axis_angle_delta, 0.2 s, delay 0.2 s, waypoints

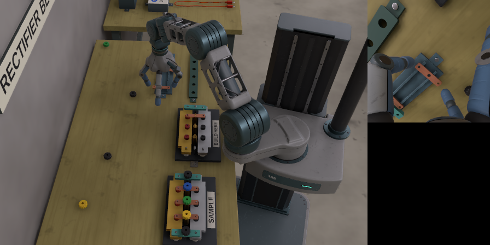R -141 -503 40, 0 -1 -100, 24 -97 1, 80, tips 0 -49 157, 124 0 138, 0 49 157, -124 0 138. Base. Camera 960 -83 1122, -64 -19 -75, -30 96 1

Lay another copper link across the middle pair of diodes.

position: 0.1 0.0 -0.8; rotation: 0.00 -0.95 -0.31 0.4; gripper: 6.6; thumb: 0.0 0.8 0.0; index: 0.0 0.0 0.0; middle: 0.0 -0.7 0.0; ring: 0.0 0.0 0.0
base: 0.0 0.0 0.0
